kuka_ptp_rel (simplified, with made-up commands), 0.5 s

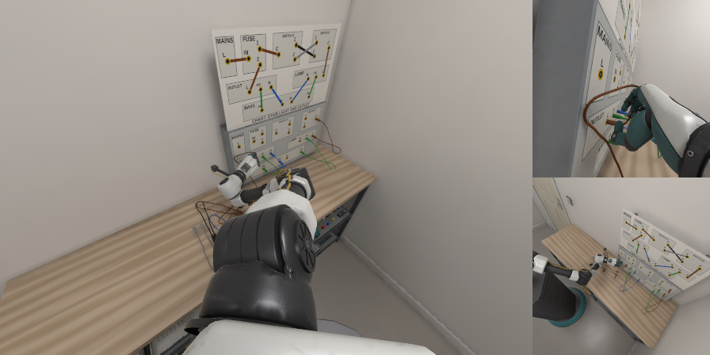R joints -30 58 75 -19 -94 154, 148 -787 196, -4 -83 -55, -55 -44 71, 11, tips 18 28 107, 17 66 109, 6 43 74, -10 40 67, -21 39 60. Torso joints 462. Base. Head -84 43. Camera -3 -91 749, 8 -73 -68, -99 -10 0

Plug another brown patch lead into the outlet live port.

PTP_REL {A1 -1.57, A2 0.92, A3 2.48, A4 1.26, A5 -1.93, A6 0.54}
GRIP(11.4)
SET_index({index_x 0.8, index_y -0.2, index_z -1.0})
SET_middle({middle_x 1.1, middle_y -0.3, middle_z -0.3})
